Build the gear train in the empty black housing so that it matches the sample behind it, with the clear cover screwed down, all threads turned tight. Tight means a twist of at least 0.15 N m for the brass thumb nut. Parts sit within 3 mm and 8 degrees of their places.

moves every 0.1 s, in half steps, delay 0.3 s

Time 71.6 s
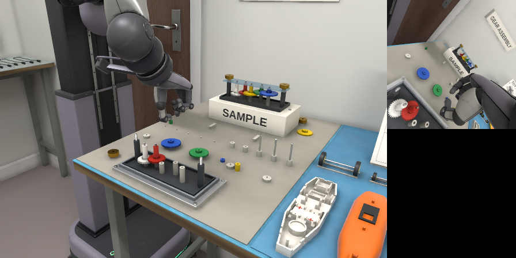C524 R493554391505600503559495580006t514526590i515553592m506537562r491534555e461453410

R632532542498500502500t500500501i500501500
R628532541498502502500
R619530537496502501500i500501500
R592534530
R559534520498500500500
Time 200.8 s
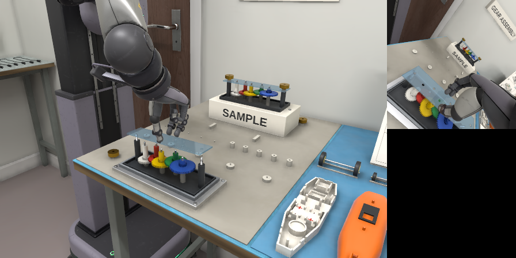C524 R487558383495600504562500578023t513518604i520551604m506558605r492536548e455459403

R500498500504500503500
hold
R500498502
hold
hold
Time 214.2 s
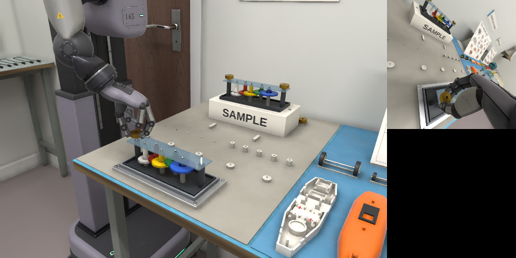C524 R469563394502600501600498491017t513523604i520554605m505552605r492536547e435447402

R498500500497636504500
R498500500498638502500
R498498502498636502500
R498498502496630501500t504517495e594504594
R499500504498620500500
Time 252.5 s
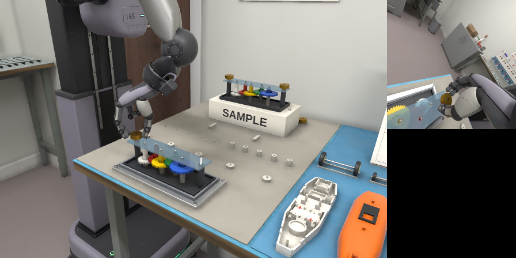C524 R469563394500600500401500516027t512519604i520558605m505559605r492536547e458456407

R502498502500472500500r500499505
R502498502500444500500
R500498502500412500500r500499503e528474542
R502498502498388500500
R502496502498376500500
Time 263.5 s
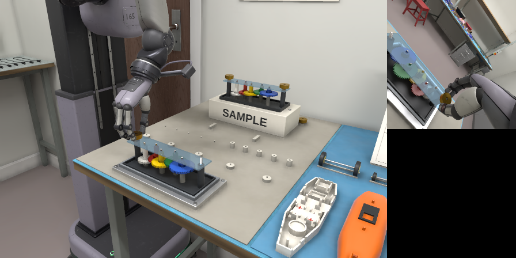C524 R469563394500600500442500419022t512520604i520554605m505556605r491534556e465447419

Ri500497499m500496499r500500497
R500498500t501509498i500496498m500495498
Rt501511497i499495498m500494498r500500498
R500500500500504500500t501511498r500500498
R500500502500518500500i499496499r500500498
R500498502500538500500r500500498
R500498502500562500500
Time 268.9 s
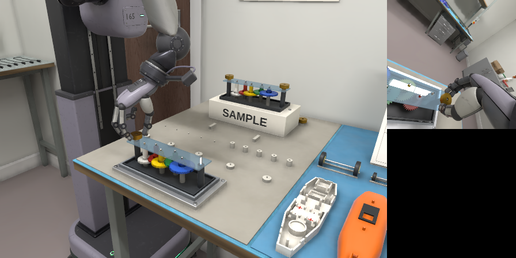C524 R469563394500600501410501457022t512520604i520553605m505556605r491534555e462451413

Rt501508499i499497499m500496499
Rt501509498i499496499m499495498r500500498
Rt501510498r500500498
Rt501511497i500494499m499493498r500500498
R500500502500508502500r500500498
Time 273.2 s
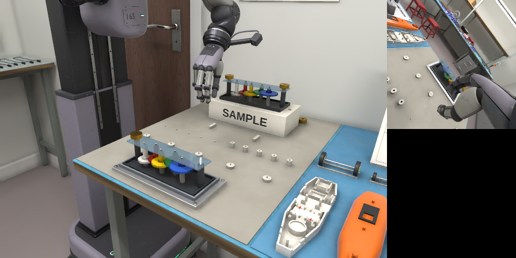C524 R511549418498600495458495409033t513517604i520562605m505562605r491534555e475448434

R612478565499414506500e513524496
R612476565498414508500e513526494
R612476565498414508500
R612476563498414508500
R614478563498412508500
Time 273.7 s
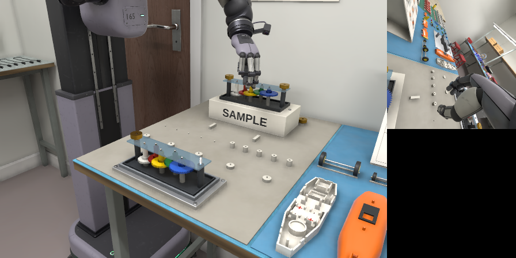C524 R535545431498600492520492402033t513517604i520562605m505562605r491534555e479451439

R614478563498412508500
R614480565498412508500
R610488562498416508500
R598522554498426508500e534596505
R579560542499440506500
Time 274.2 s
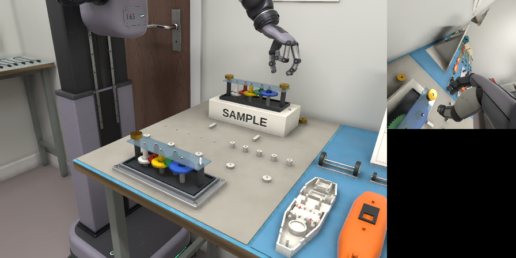C524 R559540445496599489574495433033t513517604i520562605m505562605r491534555e483458440

R550594526499462504500e526616513
R524610511500480500500e518606512
R507618503
R500616500e502594513
R498598502e501584516
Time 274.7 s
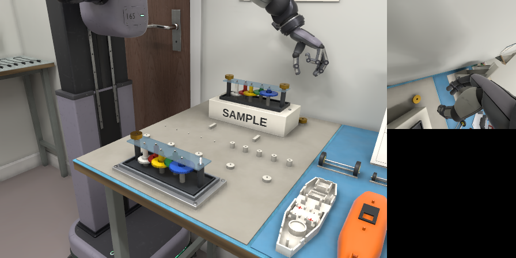C524 R578546455496599486597500477033t513516604i520562605m505562605r491534555e490477442

R498576502
R498546502
hold
hold
hold
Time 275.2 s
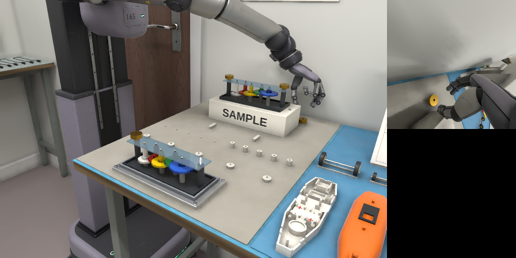C524 R579568456497599486598500480033t513516604i520562605m505562605r491534555e491495445

hold
hold
Re497510493
Re494520489
R498500500e492530486
Re489532486
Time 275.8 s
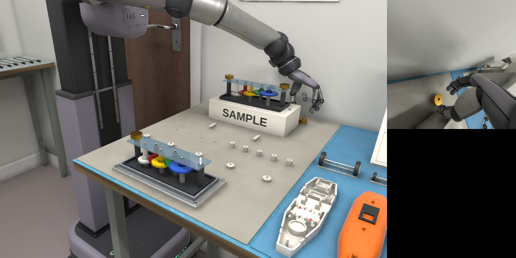C524 R579571456497599486598500480033t513516604i520562605m505562605r491534555e491498446

Re490534490
Re489536492
R500504500e490536500
R500518498e492534511
R500532498500500500500
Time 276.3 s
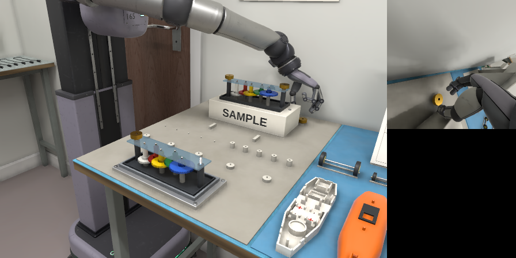C524 R579571456497599486598500480033t513516604i520562605m505562605r491534555e489503444

R500542500
R500538502
hold
hold
R498502500
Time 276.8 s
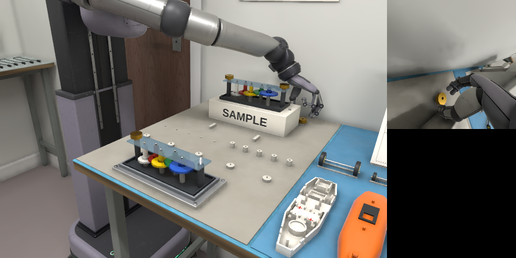C524 R579576456497599486598500480033t513516604i520562605m505562605r491534555e488510446

Rt500504500i500496500m500496500
hold
Rt500504500i500496500m500496500
Rt500503500i500496500m500496500
Rt500503500i500496500m500496500
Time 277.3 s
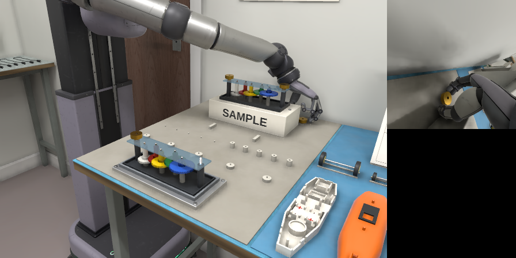C524 R579579456497599486598500480032t513517604i520561605m505562605r491534555e488511449

Rt500503500i500495500m500496500
Rt499503500i500495500m500496500
Rt500501500i500499500m500499500
Rt500508498i499497499m500497499r500500499
Rt502515496i499495498m500495498r500500497
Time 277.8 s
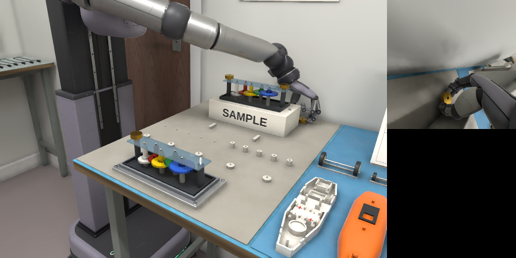C524 R579579456497599486598500480021t513521604i520555605m505556605r491534555e488511449

R500496502t502517495i499493498m500493497
R500488502t502517495i499491497m499491496
R500478502r500500498
R498470500r500500498
R500470502m500492497r500500498
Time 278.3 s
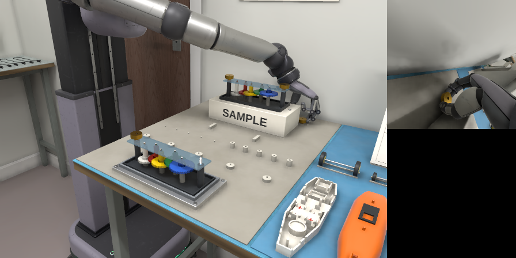C524 R579579456497599486598500480018t513523604i520554605m506555605r491534553e488511449

R498480500
Ri499492498r500500498
R500494502
hold
Rr500501498
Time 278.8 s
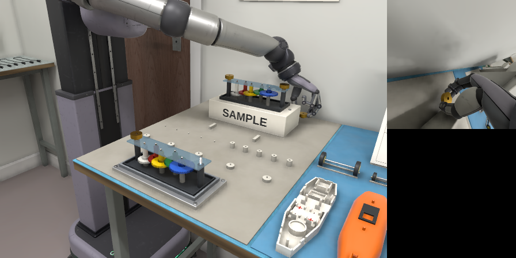C524 R579575456497599486598500480017t513523604i520553605m505554605r491534551e488509445

hold
Re502492500
Re506482501
Rr500501499e509474504
Re509468506
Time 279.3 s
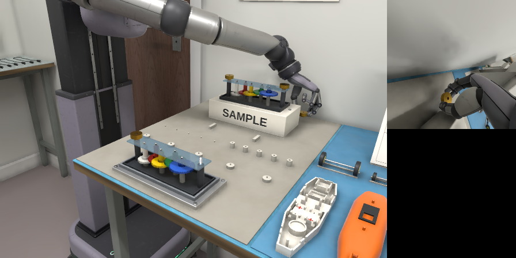C524 R579574456497599486598500480017t513523604i520553605m505554605r491534548e488509445

Re511468508
R498498500e510468510
Re511470514
R498494500
R498478500
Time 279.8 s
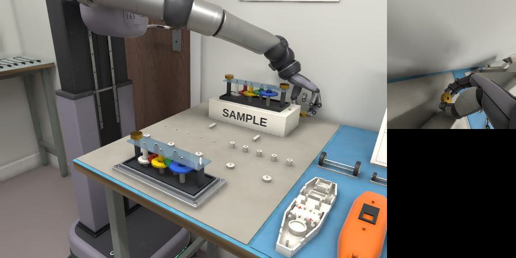C524 R579574456497599486598500480017t513523604i520553605m505554605r491536547e490504446

R498454500
R498420500
R498390500
R498368500
R489366496e488400467
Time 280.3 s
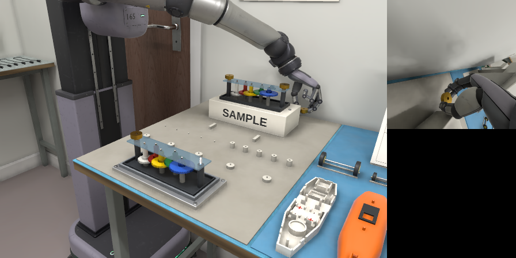C524 R579570456497599486598500480017t513523604i520553605m505554605r491536547e491497446

R464382477
R435410457502498500500
R411450436502496500500
R395484424
R385506421502496500500
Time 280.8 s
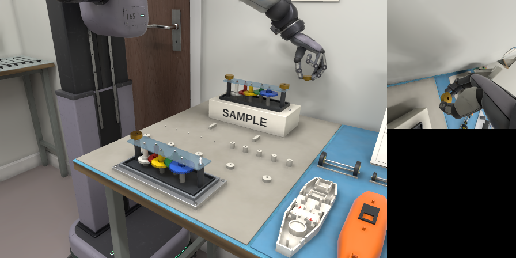C524 R576545454498599486598500480017t513523604i520553605m505554605r491536547e489478438

R383514420502496502500
R384516418502494502500
R384518416
R387518413502496500500e402490420
R393518410502496500500e398498425
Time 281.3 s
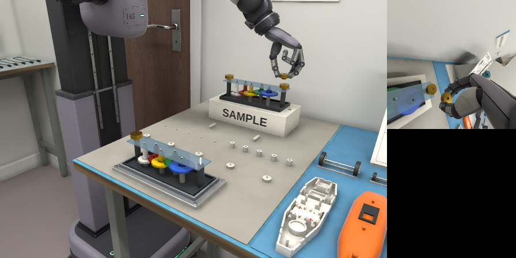C524 R555542438498599487599499483017t513523604i520553605m505554605r491536547e475463419

R398518405502494500500e395504433
R406516398e395504443
R410518395500494500500e397504453
R418518390e403506463
R422518387502494500500e412506473
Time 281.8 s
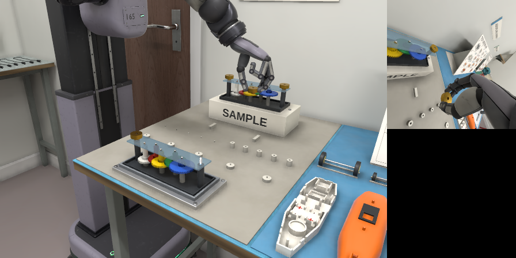C524 R532546418499599488599499487017t513523604i520553605m505554605r491536547e455460402

R429518382
R434518379502494502500
R437522384502494502500e513450527
R445518387500496500500e578426558
R452510391496498497500e592442559
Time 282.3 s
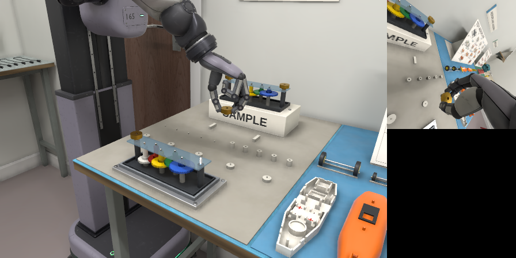C524 R515550394499599489600500491017t513523604i520553605m505554605r491536547e435461394

R462510411
R471520441498498500500
R481522470
hold
R498504500
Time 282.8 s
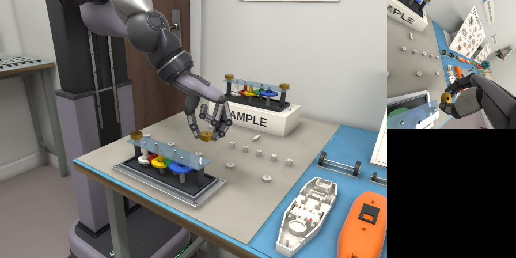C524 R505554372500599489600499493017t513523604i520553605m505554605r491536547e445451402

hold
hold
hold
R500506502
R497514504502500500500
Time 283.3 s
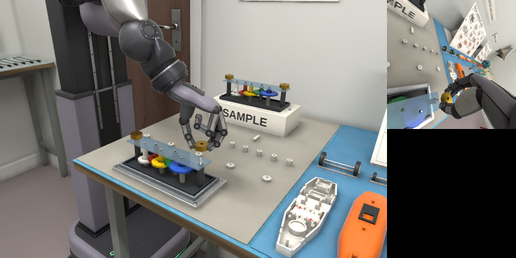C524 R503557369500599489600499494017t513523604i520553605m505554605r491536547e446454401

R497518504
R498518502
R500514502
R500510502
hold
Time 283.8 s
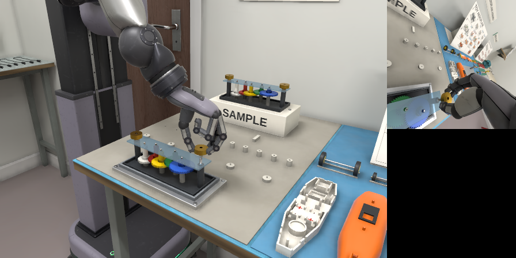C524 R503559369500599490600500494017t513523604i520553605m505554605r491536547e446455400

hold
hold
hold
R500502502
R500506502
R500508502i498491497m500493498r500501500
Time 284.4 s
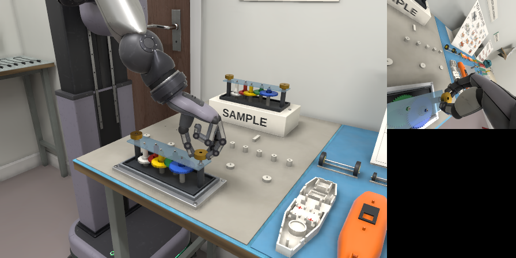C524 R503561369500599490600500494017t513523604i520553605m505554605r491536547e445457399

R500508502500502500500
R501506506500512500500
R500506508502524500500
R499502504500534500500e380574448
R498500500500544500500
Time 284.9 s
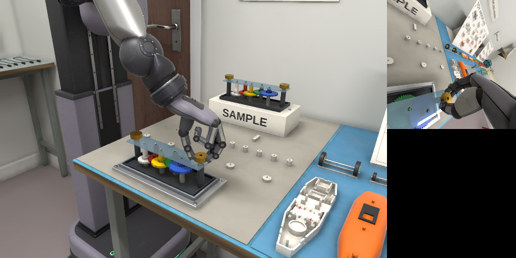C524 R503563369500600490600500494017t513523604i520553605m505554605r491536547e445459398

R499498496498572502500
R499496494496604499500t505516496i499492498m500491497
R499498494496628499500
R499498494496640497500
R501498496496642497500
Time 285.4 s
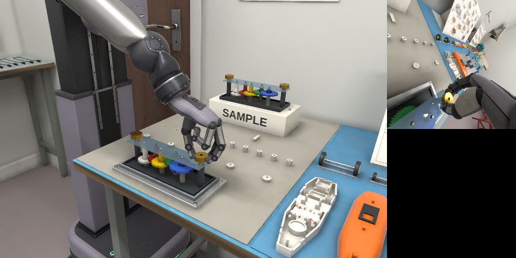C524 R503563370495600492592501462017t511524604i519552605m505555605r491536547e426471390

R500500498498642500500
R498500498498640502500e602522522
R498500500498640502500
R498500502498640502500
R498500502500638502500
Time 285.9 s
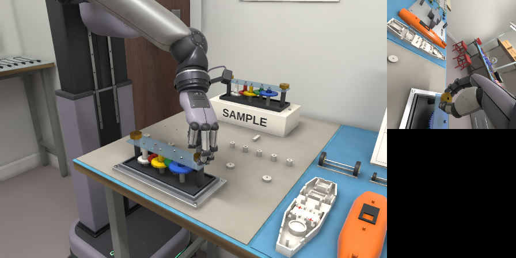C524 R503563369491600497528500404017t514523605i520553605m506554605r491536547e437477390

R497500504500622500500
R497500504500602500500
R497500504500566500500
R497498504500534502500
Rt501517494m499493497
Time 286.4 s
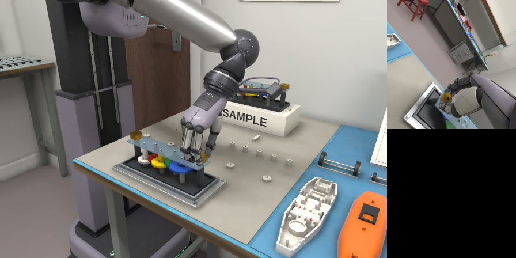C524 R503563369493599507429500430017t514523605i520552605m506553605r491536547e456485396

hold
hold
hold
hold
Re504486503
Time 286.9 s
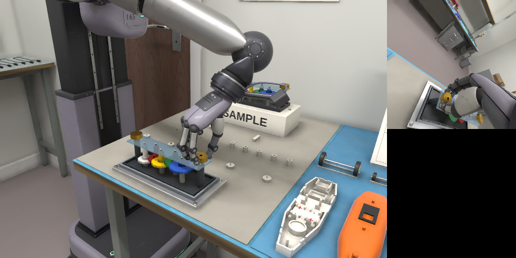C524 R503563369494599509415499447017t514523604i520552605m505553605r491536547e460488399

Rt499517495i499492497
hold
hold
R498498502494498497500t500514496i499494498m500495498
R497496504489498492500t500505499i499498500m500498500
R495496503486498489500t500499500i500501500m500501500e516438513
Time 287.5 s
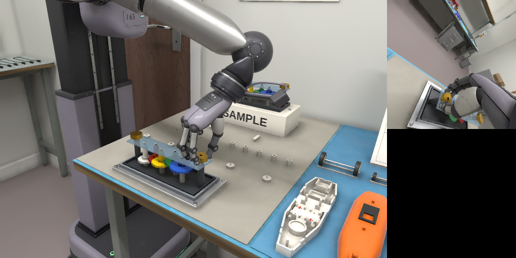C524 R503563369494599508415499447017t514523604i520552605m505553605r491536547e461488399

R497494504488494489500t500498500i500502500m500502500e528422526
R498494502491472492500t500497500i500503500m500503500
R498494500494446497500t500496500i500504500m500504500
R498496500498412498500t499496500i500506500m500505500r500498503
R498498502500386500500t499498500r500499504
